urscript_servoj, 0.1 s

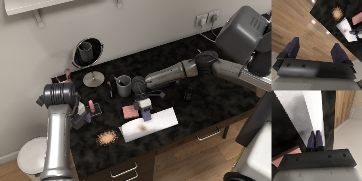R joints 65 21 -89 67 -71 84 -18, 508 -76 789, -53 33 -79, -67 42 62, 2. L joints 101 46 -88 92 -82 100 -133, 560 270 1113, 0 0 -100, 0 -100 0, 94. Torso joints 393. Base. Camera 143 463 1809, 39 -49 -78, -80 -60 -2
servoj([1.1420, 0.3729, -1.5457, 1.1634, -1.2345, 1.4671, -0.3115]) # right
rq_move(250) # right
servoj([1.7613, 0.8009, -1.5304, 1.6012, -1.4313, 1.7431, -2.3254]) # left
rq_move(0) # left
set_torso([0.393])
set_base([0.000, 0.000, 0.0000])

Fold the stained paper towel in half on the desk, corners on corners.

servoj([1.1145, 0.3206, -1.5200, 0.9920, -1.1618, 1.5514, -0.4286]) # right
rq_move(255) # right
set_base([0.000, 0.000, -0.0001])
